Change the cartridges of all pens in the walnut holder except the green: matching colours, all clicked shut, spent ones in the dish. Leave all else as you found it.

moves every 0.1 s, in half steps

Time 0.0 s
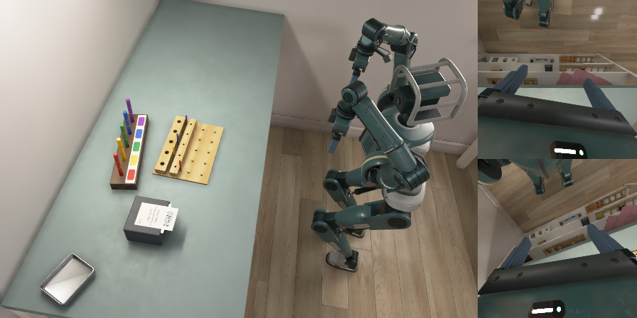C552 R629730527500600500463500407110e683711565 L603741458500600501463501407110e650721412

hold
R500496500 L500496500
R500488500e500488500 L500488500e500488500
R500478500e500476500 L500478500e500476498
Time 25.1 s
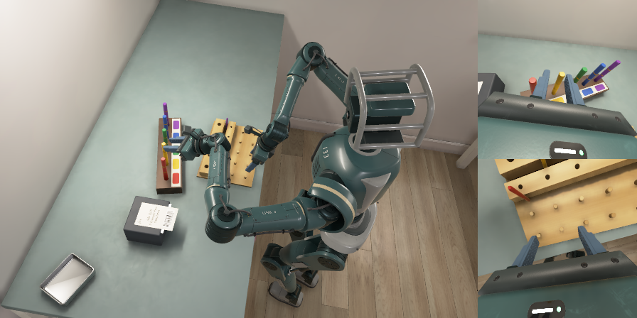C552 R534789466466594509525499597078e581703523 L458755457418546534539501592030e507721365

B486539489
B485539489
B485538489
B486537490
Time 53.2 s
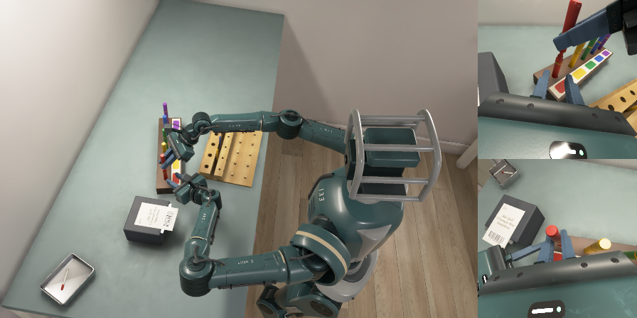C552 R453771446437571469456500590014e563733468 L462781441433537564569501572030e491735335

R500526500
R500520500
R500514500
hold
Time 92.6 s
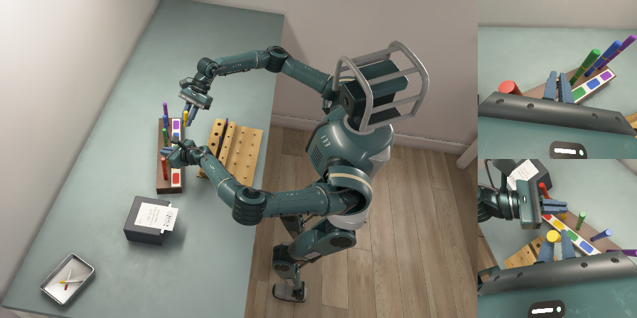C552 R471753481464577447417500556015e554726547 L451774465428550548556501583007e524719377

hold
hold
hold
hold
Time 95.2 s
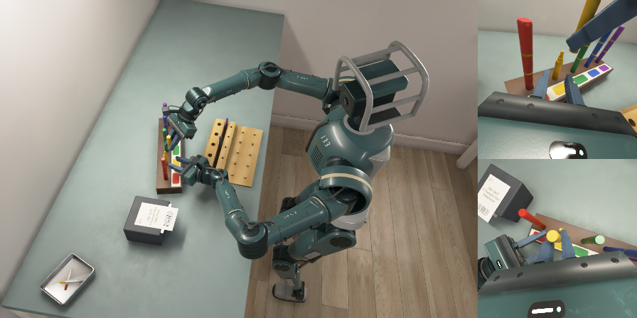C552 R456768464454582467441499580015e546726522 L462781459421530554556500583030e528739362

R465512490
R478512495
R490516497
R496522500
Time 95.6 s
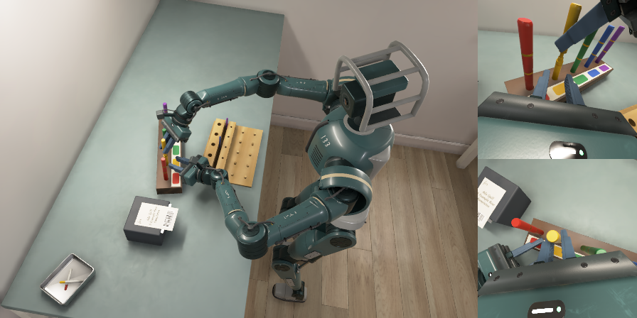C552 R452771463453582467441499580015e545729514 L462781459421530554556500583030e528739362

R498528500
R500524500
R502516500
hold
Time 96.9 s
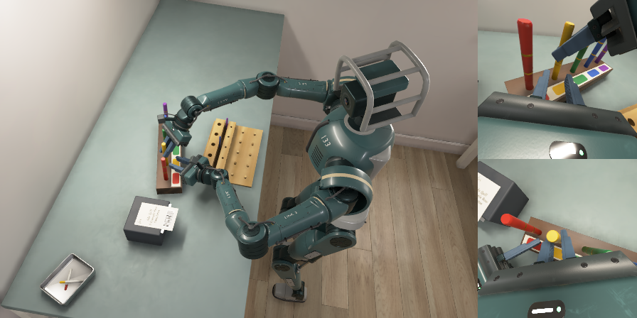C552 R452775463452581466441499581015e545732515 L462781459421529554556500583030e528739362

hold
R500522502
R498512500
R498504500
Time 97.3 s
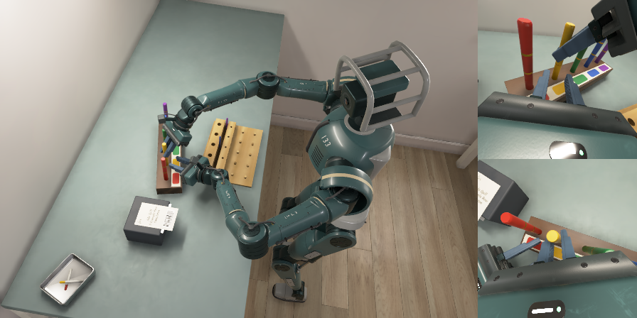C552 R452776463453581466441499580015e545732515 L462781459421530554556500583030e528739362

R498494502
R498490502
R500490500
hold
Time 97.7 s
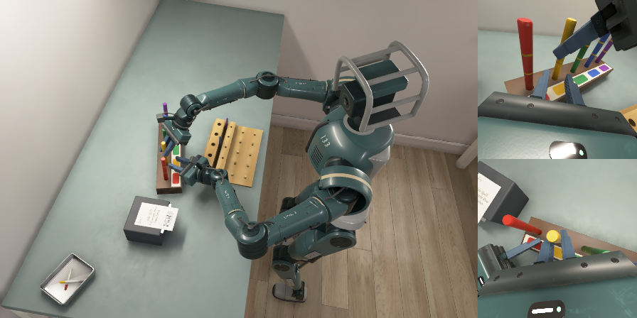C552 R452774463453582467441499580015e545731515 L462781459421530554556500583030e528739362

hold
hold
hold
R500506500
R500512500
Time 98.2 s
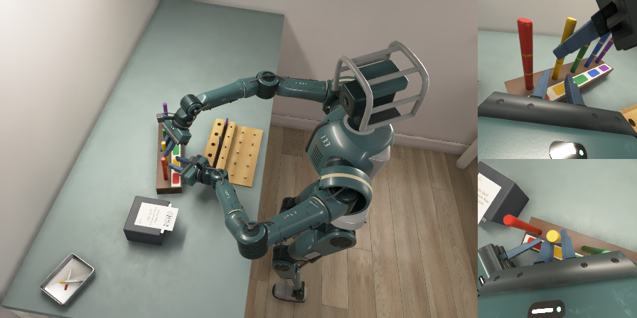C552 R452774463453582467441499581015e545731515 L462781459421530554556500583030e528739362

R500510500
R500504500
hold
hold
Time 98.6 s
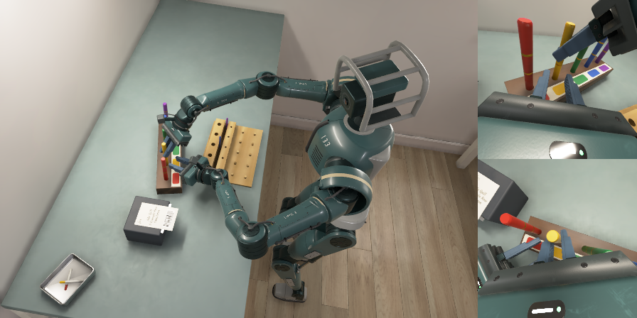C552 R452776463453582467441499580015e545732515 L462781459421530554556500583030e528739362

R500502500500500500515 L512500507
L531500516
R500500500 L558500531
R500492500 L578500542
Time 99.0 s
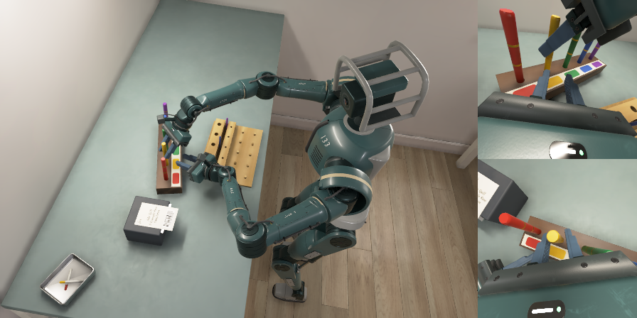C552 R452776463453582467441499581030e545732515 L470781463421530554556500583030e528740363

R500474500 L593500549
R500454500 L595500551
R500432500 L593500553
R500420500 L583500552e479510559
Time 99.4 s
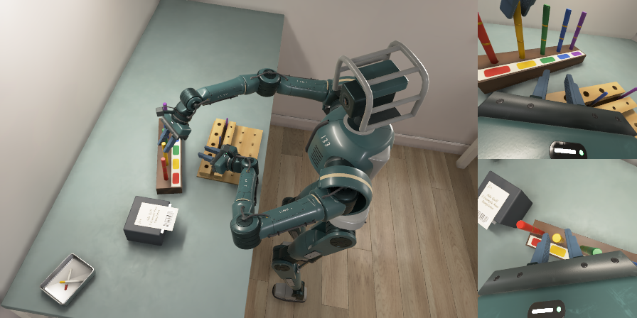C552 R452765463453582467441499580030e545728514 L490781474421529554556500583030e525743371

R498432504 L549500549
R499454514 L506500546
R496476538 L456502540
R493492562 L422502536
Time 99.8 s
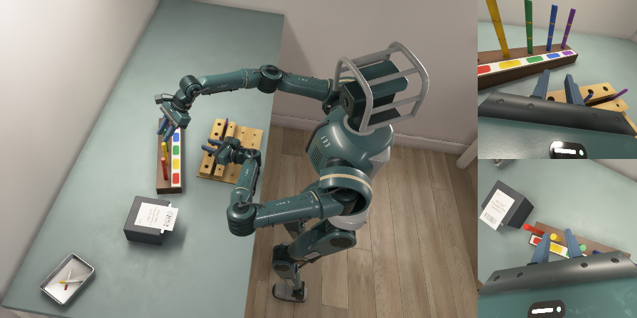C552 R451756469453582467441499581030e546723513 L488781483421529553556500583030e522744381

R490500585 L402500533
R491502595500500498500 L396498532
R491500599 L395498530500502502500
R491500593 L403498527
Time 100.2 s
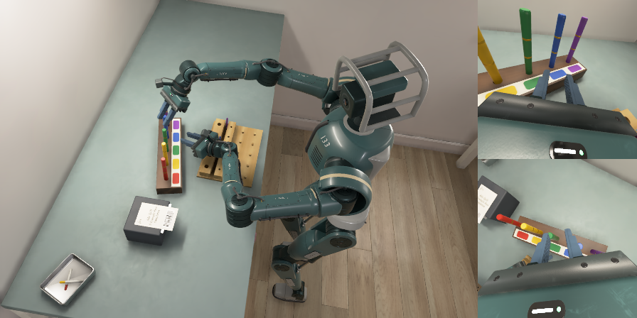C552 R450756488454582467441499581030e547723523 L467781490421529554556501583030e520743388

R494500570 L427498520
R496500544 L455498512500500500500
R499500520 L478498505
L492500500
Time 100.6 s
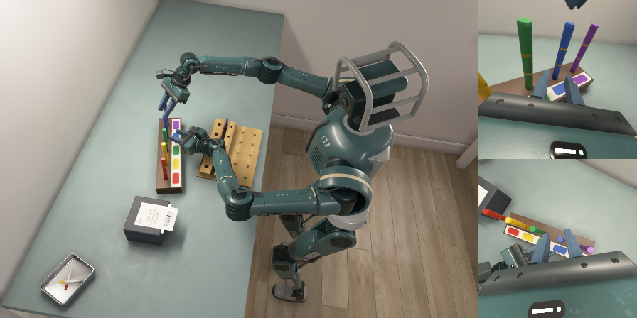C552 R449756497454582467441499580030e547724527 L459781493421529554556501583030e520743393

hold
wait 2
R498510502 L494502504
R498522504500502500500 L486506509
R498544504 L475512517
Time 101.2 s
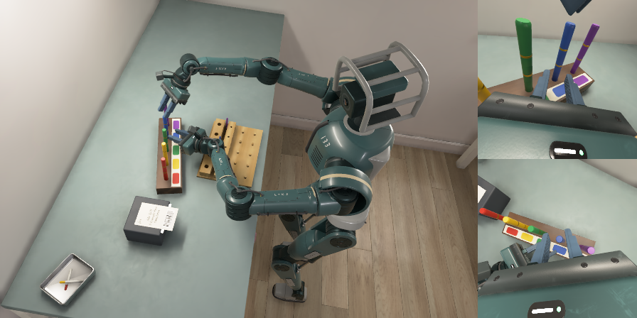C552 R449758497454582467441499581030e547725527 L457781494421529554557501582030e520744394

R498560502 L465516522
R500570500 L463516526
R500566500 L465516524
R500550500 L475510517
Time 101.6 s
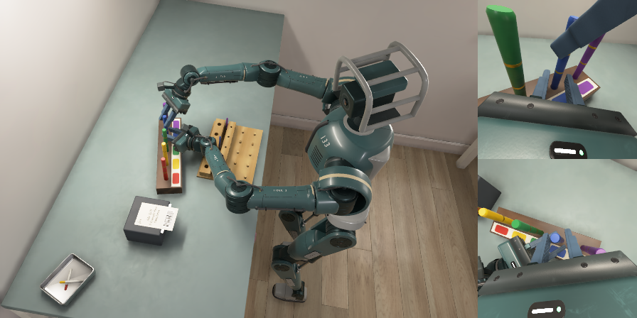C552 R449771497454582467441499581030e547732531 L450784499421529554557501582030e520746402

R500532500 L486506509
R502514498 L494502502
hold
R500500500
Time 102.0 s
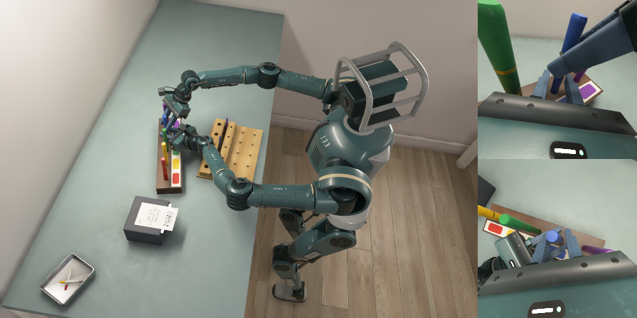C552 R449776497454582467441499581030e548734532 L448785500421529554557501582030e520747404

hold
hold
R500500500500500500470 L500500500500500500470
hold
hold
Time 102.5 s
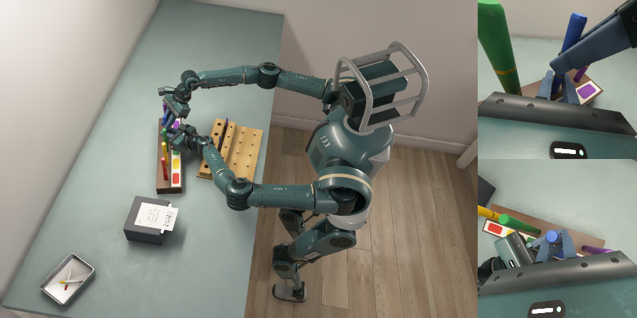C552 R449776497454582467441499581016e548734532 L448785500421529554557501582016e520747404

hold
hold
hold
hold
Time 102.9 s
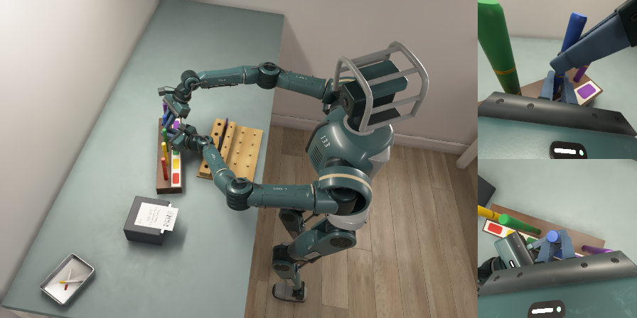C552 R449776497454582467441499581015e548734532 L448785500421529554557501582014e520747404

hold
R498496500 L500502500
R500492500 L500504500
R500484500 L500506500
R500478500
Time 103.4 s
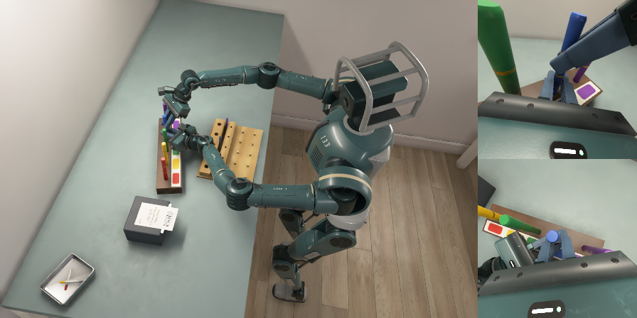C552 R449775497453582467441499581015e548733531 L448785500421529554557501582014e520747404

R500476500
R500480500 L500504500
R498480500 L500502500
R498484502
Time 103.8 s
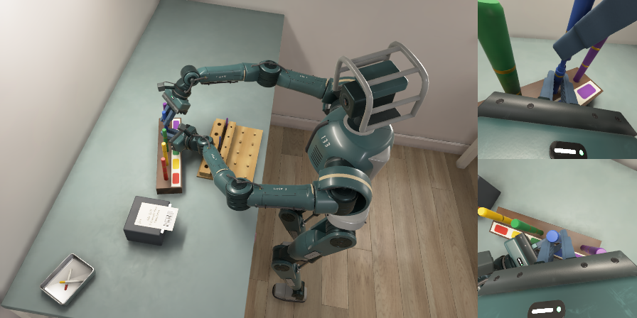C552 R449770497454582467441499581015e547731531 L448785500421529554557501582014e520747404

R500492500 L500500500
hold
hold
R500500502
hold
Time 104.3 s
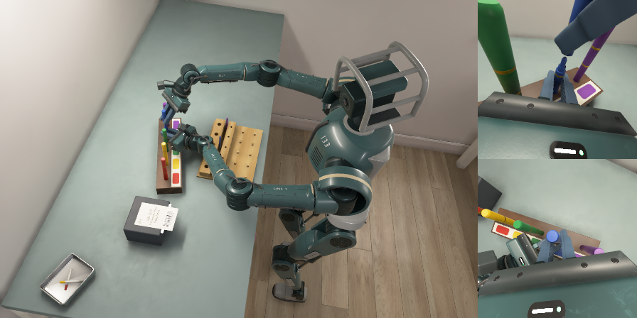C552 R449769497454582467441499581015e547730530 L448785500421529554557501582014e520747404

hold
R502486502500498500500 L500500500500500500512
R508470508500494500500
R523448523498488502500e514472539
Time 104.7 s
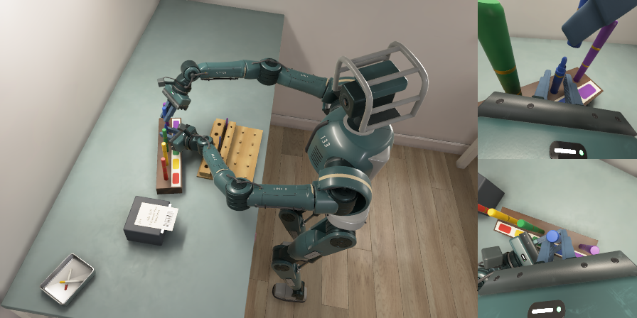C552 R450764498454582466439499579015e548729531 L448785500421529554557501582026e520747404

R540434538494478504500 L500498500
R557442555494470504500 L502486500
R565462561492466504500 L502474500
R561482557494468504500 L502456498
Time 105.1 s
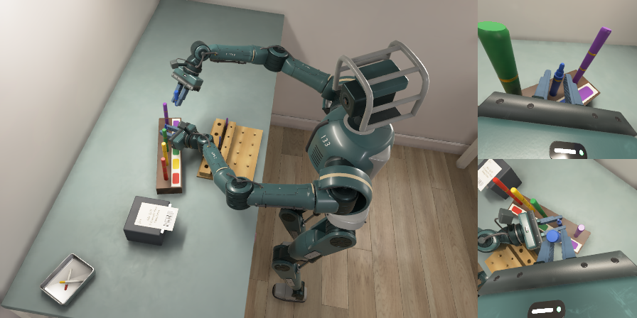C552 R462754510460579453424500565015e555726547 L448782500421529554557501582026e520745404

R551494547494472504500 L502448498
R532500528496482502500 L502454498
R515500513498492500500 L502470500
R506502504 L500486500
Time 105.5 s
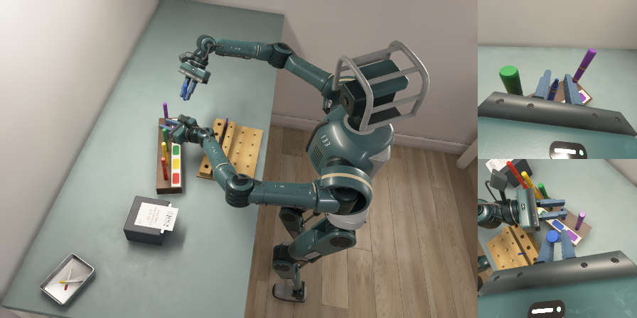C552 R468753515464577447417500556015e560728555 L449773500421529554556501583026e520739402

hold
hold
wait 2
L500500500500498500480
hold
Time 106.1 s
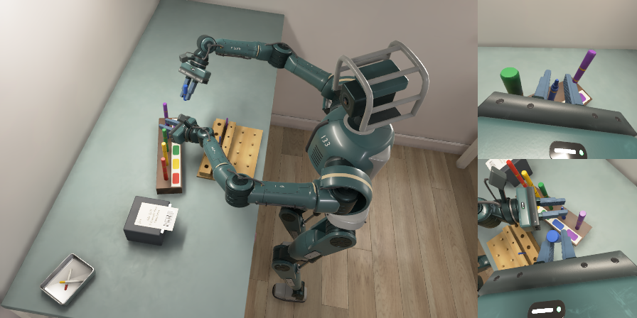C552 R468753515464577447417500556015e560728556 L449773499421529553556501583025e520738402

R500500500500498500500 L500500500
hold
hold
hold
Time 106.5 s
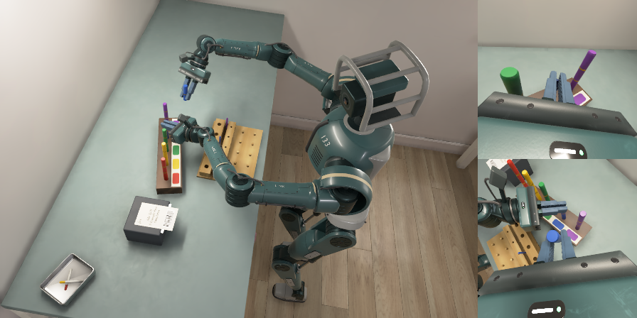C552 R468753515465577447417500555015e560728555 L449773499420529553556501583006e520738402

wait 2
L500490500
Re500498500 L500476500e500474500
L500454500
L500436500
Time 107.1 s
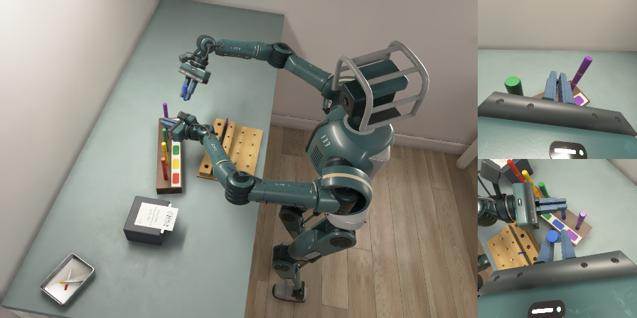C552 R468753515465577447417500555015e560728555 L449768499420529553556501583006e520734402

L498428498
L498430500
L500446500
L502468502
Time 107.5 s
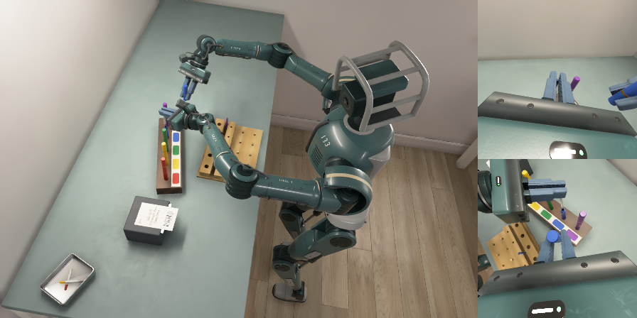C552 R468753515465577447417500555015e560728555 L448754499420529553556501583006e520724401

L500486500
hold
hold
hold
B500501499
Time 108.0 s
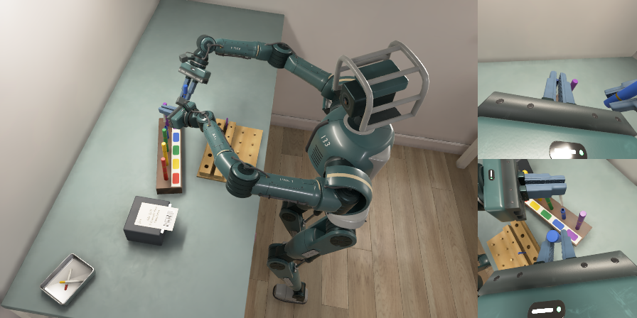C552 R468753515465577447417500555015e560728555 L448752499420529553556501583006e521723401

B499504496
B497508492
B496513488
B495518485
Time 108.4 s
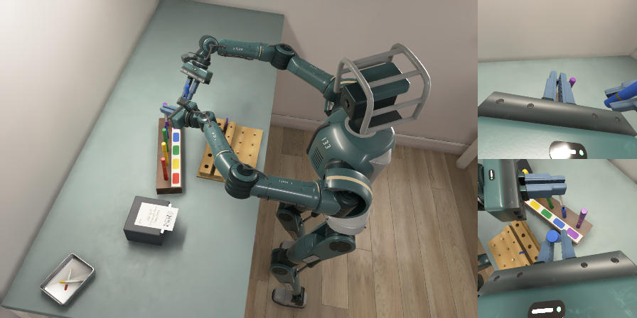C552 R470753515463577448418500558015e562728554 L450752500422529555558501582006e520723400

B494522481
B493525477
R500500500 B492528474
B492531472
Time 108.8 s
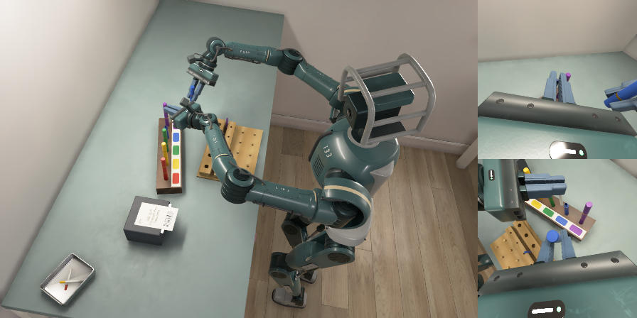C552 R475753514460577451423500563015e569728546 L454753500426529560563501577006e517723396

B491534470
B490536467
B490538465
B490539465
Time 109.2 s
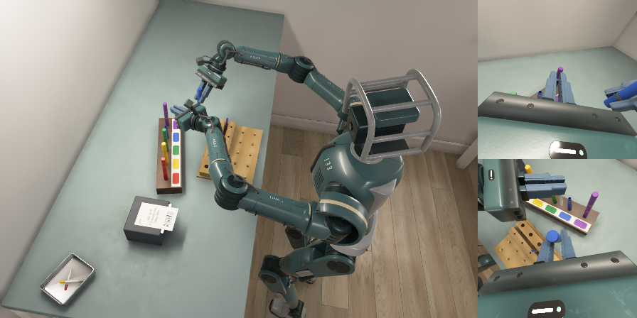C552 R483753512455577455429500571015e579728535 L460752500432529567571501571006e513723391

B490539465
B490539464
B490539464
B490537466
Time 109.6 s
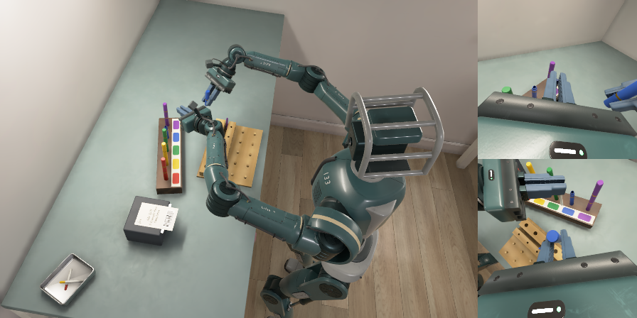C552 R490753509450577460437500578015e588728522 L466752500440529574578501563006e507723386

B490536468
B491534469
B491531471
B492528474
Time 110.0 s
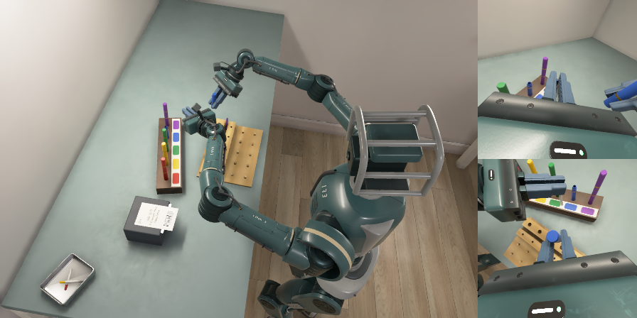C552 R496753506447577465444500583015e595728510 L472753499446529579583501556006e502723381

B493526477
B494522480
B495518484
B496513488
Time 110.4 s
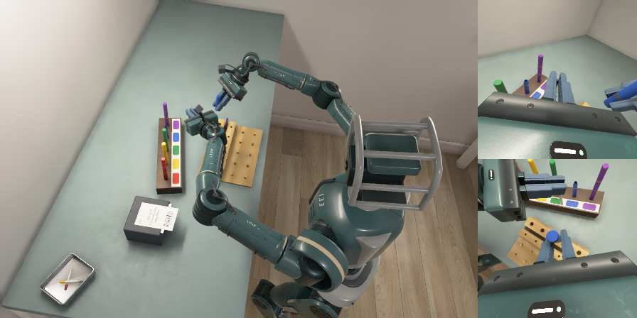C552 R500753504445577468449500586015e599728501 L475752498451529582586501551006e498723379

B498509492
B499504495
hold
hold
